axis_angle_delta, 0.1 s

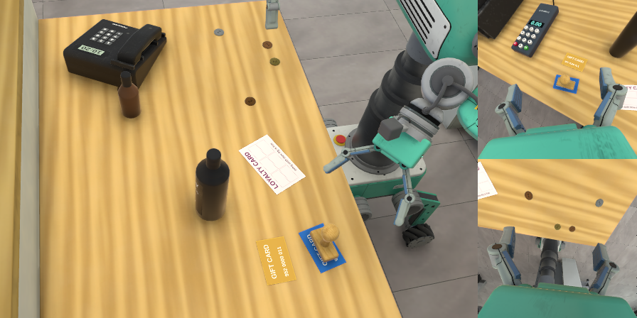R 473 31 181, 0 0 -100, 0 -100 0, 116. L 417 486 162, 60 44 -67, 59 -81 0, 116. Camera 740 818 840, -18 -53 -83, -98 20 8

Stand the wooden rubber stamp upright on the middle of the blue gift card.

right position: 0.0 0.0 0.0; rotation: 0.47 -0.88 0.03 0.1
left position: -0.4 0.0 1.3; rotation: 0.75 0.27 0.60 0.3
